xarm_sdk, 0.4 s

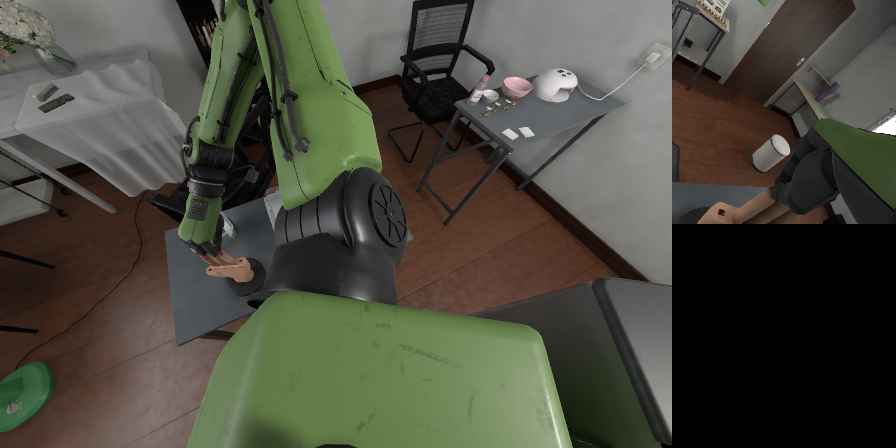R 368 -228 980, 16 21 -97, -2 98 21, 0, tips 17 41 123, 17 52 126, 6 45 63, -11 43 56. Base. Head -82 60. Camera 59 -66 1465, 7 -49 -87, -99 -14 0
arm.set_servo_cartesian([367.9, -227.5, 980.4, 167.8, 9.0, 179.2])
arm.set_gripper_position(0)
arm.move_thumb(16.8, 40.6, 123.4)
arm.move_index(16.5, 52.1, 125.7)
arm.move_middle(6.2, 44.6, 63.0)
arm.move_ring(-10.8, 43.1, 55.6)
base.move(0.0, 0.0, 0.0)
head.move(-81.8, 60.5)

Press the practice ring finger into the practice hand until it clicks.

arm.set_servo_cartesian([367.1, -229.6, 976.2, 169.1, 10.4, 178.4])
arm.move_thumb(17.5, 59.5, 115.0)
arm.move_index(21.4, 27.9, 114.0)
base.move(0.1, 0.0, 0.0)
head.move(-81.6, 60.5)
